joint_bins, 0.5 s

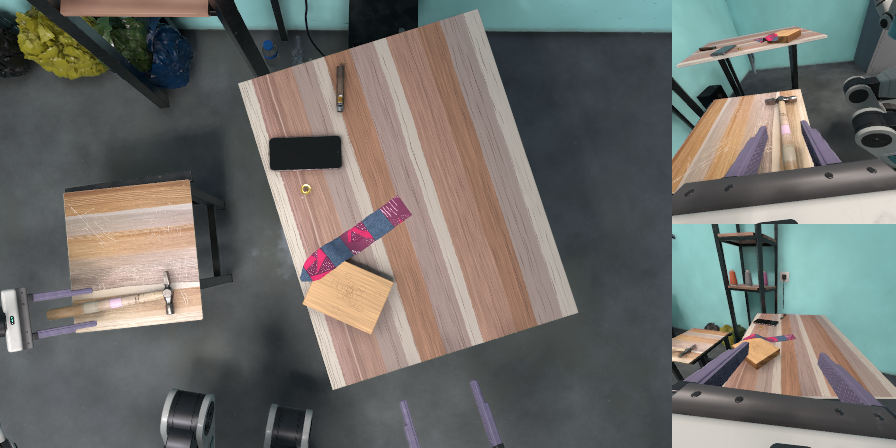R joints -15 35 67 129 -83 82 -19, 382 -416 773, 87 40 -29, 39 -92 -11, 128. L joints 1 42 23 90 -79 98 -76, 415 344 566, 26 -83 -50, -95 -30 0, 62. Torso joints 26. Camera 615 -193 1933, 5 2 -100, 15 -99 -1

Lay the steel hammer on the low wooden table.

128 128 128 128 128 128 128 255 126 115 116 136 116 112 129 123 128
